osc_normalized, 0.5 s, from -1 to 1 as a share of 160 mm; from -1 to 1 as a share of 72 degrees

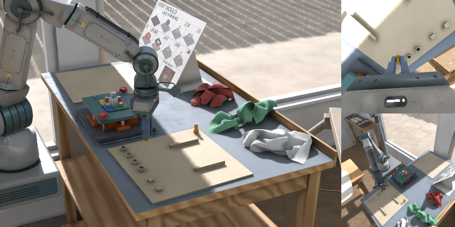R 414 -229 942, 0 0 -100, -62 -78 0, 13. Base. Camera -124 -1539 1674, 38 82 -43, 91 -43 0

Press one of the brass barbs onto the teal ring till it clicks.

[0.110, 0.711, 0.222, -0.001, 0.004, 0.291, 1.00, 0.000, 0.000, 0.000]
